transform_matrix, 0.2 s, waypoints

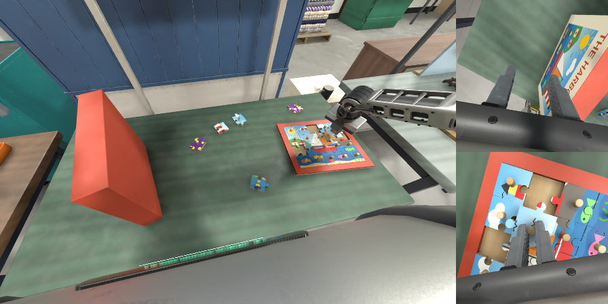R 446 -539 65, 18 -36 -91, -90 -44 0, 10. L 410 399 347, 0 0 -100, 38 -92 0, 44. Base. Head -11 56. Camera 110 -14 543, 55 -11 -83, -19 -98 0
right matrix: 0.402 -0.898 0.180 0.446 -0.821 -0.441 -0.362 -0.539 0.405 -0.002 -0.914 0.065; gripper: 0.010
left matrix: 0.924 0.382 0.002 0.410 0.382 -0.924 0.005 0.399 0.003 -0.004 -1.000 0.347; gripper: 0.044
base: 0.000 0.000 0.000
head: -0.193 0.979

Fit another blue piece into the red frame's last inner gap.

right matrix: 0.399 -0.899 0.181 0.446 -0.822 -0.438 -0.363 -0.543 0.406 -0.004 -0.914 0.050; gripper: 0.000
head: -0.190 0.978
